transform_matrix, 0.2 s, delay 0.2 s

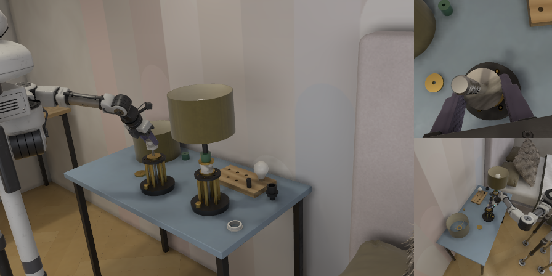R 750 71 217, 54 6 -84, 10 -99 -1, 42. Base. Camera -189 -1216 802, 65 67 -35, 69 -72 -8
matrix: 0.836 0.100 0.540 0.750 0.081 -0.995 0.059 0.071 0.543 -0.006 -0.840 0.217; gripper: 0.042
base: 0.000 0.000 0.000

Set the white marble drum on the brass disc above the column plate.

matrix: 0.837 0.096 0.539 0.750 0.078 -0.995 0.057 0.070 0.542 -0.006 -0.841 0.180; gripper: 0.033
